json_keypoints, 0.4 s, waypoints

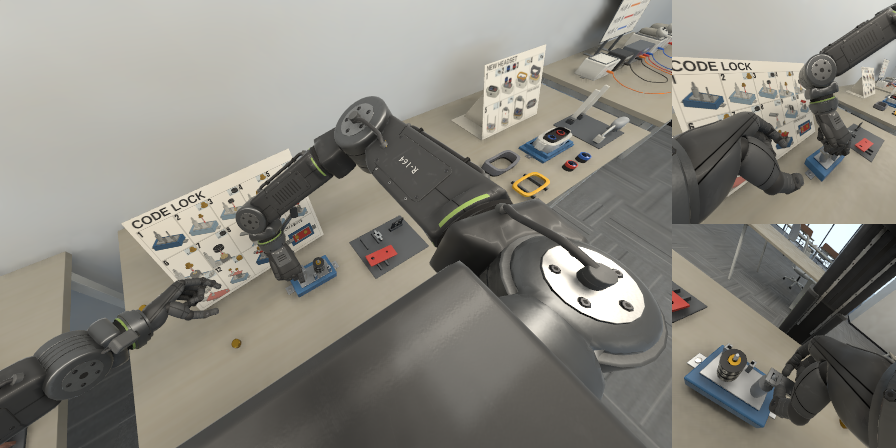R 382 -78 93, 4 -12 -99, -100 2 -5, 7, tips 14 25 91, 15 51 92, 6 38 53, -9 36 47, -18 35 43. L 374 104 193, -26 -72 -64, -94 34 0, 25, tips 13 -14 104, 13 -66 106, 5 -36 62, -9 -34 56, -18 -33 50. Base. Camera 115 -36 687, 48 -29 -83, -52 -86 0
{"right": {"points": [376.9, -64.2, 212.3, 395.4, -78.3, 93.8, 368.6, -77.8, 92.6], "thumb": [14.1, 25.0, 91.2], "index": [14.9, 50.8, 91.6], "middle": [5.5, 38.0, 52.6], "ring": [-8.9, 35.9, 47.1], "little": [-18.2, 35.1, 42.7]}, "left": {"points": [405.6, 190.3, 270.5, 353.2, 111.4, 193.5, 395.2, 96.2, 193.5], "thumb": [12.5, -13.6, 104.4], "index": [12.9, -65.6, 105.7], "middle": [5.1, -36.2, 62.0], "ring": [-8.6, -33.5, 55.6], "little": [-18.1, -33.2, 49.8]}, "base": [0.0, 0.0, 0.000]}

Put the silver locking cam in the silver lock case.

{"right": {"points": [376.4, -63.8, 210.0, 391.6, -77.8, 91.4, 371.7, -77.4, 90.5], "thumb": [15.1, 42.9, 80.2], "index": [18.1, 35.0, 81.5], "middle": [5.5, 37.5, 53.3], "ring": [-9.1, 36.1, 47.0], "little": [-17.8, 34.7, 43.5]}, "left": {"points": [405.5, 190.3, 270.6, 353.1, 111.6, 193.5, 395.3, 96.3, 193.5], "thumb": [12.6, -13.2, 104.4], "middle": [5.1, -36.2, 62.1], "ring": [-8.7, -33.6, 55.0], "little": [-17.9, -33.2, 49.7]}}
